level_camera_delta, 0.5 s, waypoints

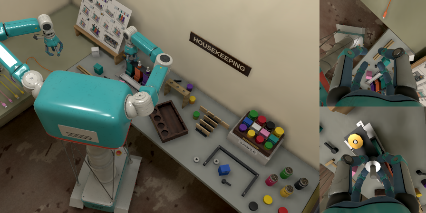R -125 1398 1309, -1 100 0, 88 1 -47, 30, tips 0 -22 122, 22 0 122, 0 22 122, -21 0 123. L -560 1275 1230, 1 100 -1, -67 1 75, 35, tips 0 24 123, 24 0 123, 0 -24 123, -24 0 123. Base. Camera 1545, 3 83 56, 100 -4 0

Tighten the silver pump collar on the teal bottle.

R501499500500385499513t500493501i506500501m500507501r493500500 L500500500500500500499t500500500i500500500m500500500r500500500 B500500500
